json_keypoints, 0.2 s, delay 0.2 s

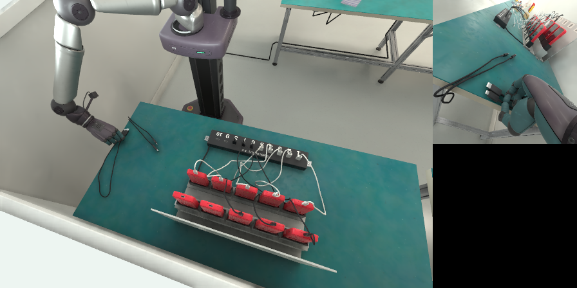R 526 -206 -5, 0 9 -100, 15 98 9, 0, tips 18 41 105, 19 54 107, 7 43 66, -10 40 59, -21 40 53. Base. Camera 796 372 754, -42 -18 -89, -28 96 -6
{"arm": {"points": [525.7, -216.7, 114.8, 524.3, -215.9, -5.6, 527.4, -196.2, -3.9], "thumb": [18.1, 40.5, 104.7], "index": [19.0, 53.7, 106.7], "middle": [6.7, 43.5, 66.0], "ring": [-9.7, 40.0, 58.9], "little": [-21.3, 40.0, 53.3]}, "base": [0.0, 0.0, 0.000]}

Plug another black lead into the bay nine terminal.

{"arm": {"points": [525.9, -216.6, 120.0, 524.5, -215.8, -0.4, 527.6, -196.2, 1.4], "thumb": [19.1, 48.5, 100.9], "index": [21.0, 46.7, 102.7], "middle": [6.7, 44.5, 63.5], "ring": [-9.7, 41.3, 56.7], "little": [-21.3, 41.0, 51.6]}, "base": [-0.2, 0.3, 0.000]}
